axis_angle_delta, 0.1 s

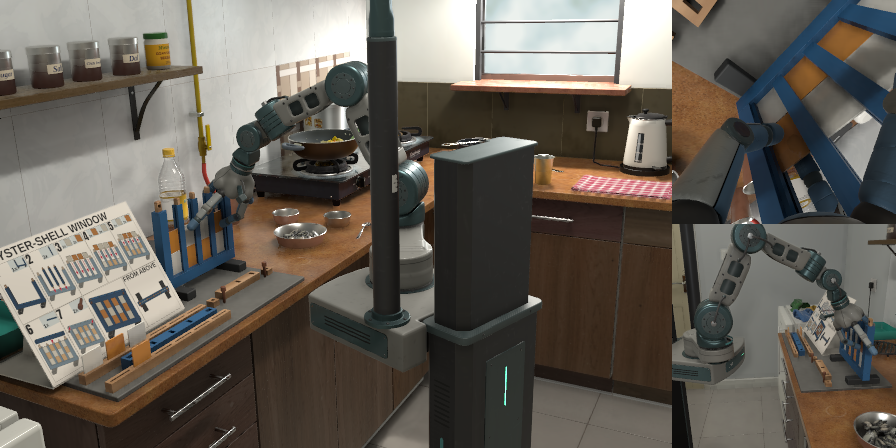R 631 94 980, 47 17 -87, 81 30 50, 21, tips 0 -14 159, 126 0 136, 0 27 156, -127 0 135. Base. Camera -1015 1099 1548, 73 -62 -30, -66 -75 -4

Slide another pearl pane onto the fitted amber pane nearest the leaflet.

gripper: 1.6; thumb: 0.0 1.2 -0.6; index: -0.1 0.0 0.1; middle: 0.0 0.6 0.1
base: 0.0 0.0 0.0
